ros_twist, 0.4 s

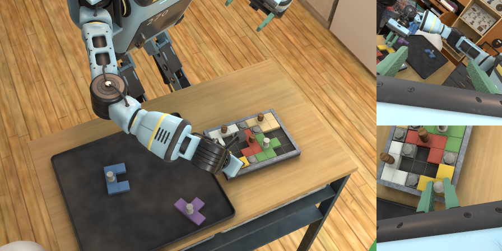R 640 -227 879, -5 60 -80, 100 8 0, 17. L 404 46 1125, 18 -98 -7, -91 -19 36, 110. Base. Camera 1064 -821 1984, -44 42 -79, 69 72 0

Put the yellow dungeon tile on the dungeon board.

right_twist: {linear: {x: -0.001, y: 0.001, z: -0.011}, angular: {x: 0.00, y: 0.00, z: 0.00}}
right_gripper: {position: 0.000}
left_twist: {linear: {x: 0.000, y: 0.000, z: 0.000}, angular: {x: 0.00, y: 0.00, z: 0.00}}
left_gripper: {position: 0.110}
cmd_vel: {linear: {x: 0.000, y: 0.000}, angular: {z: 0.000}}
